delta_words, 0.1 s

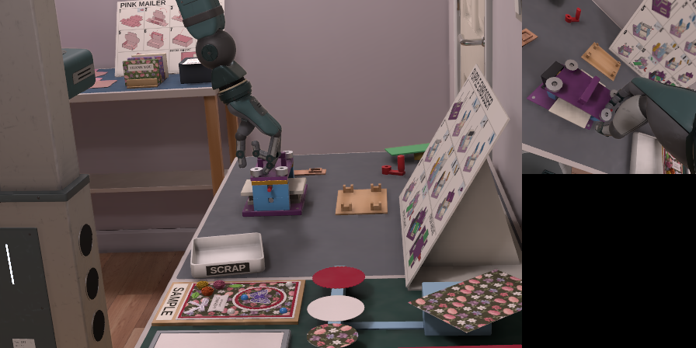R -51 488 1625, -27 96 8, 92 28 -27, 18, tips 15 24 124, 15 71 126, 6 44 74. Base. Camera 591, -2 30 95, 100 8 0

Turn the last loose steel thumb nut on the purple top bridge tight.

R left 12 near 12 cw 2 close 1t499500500i500497500m500500499 B500500500
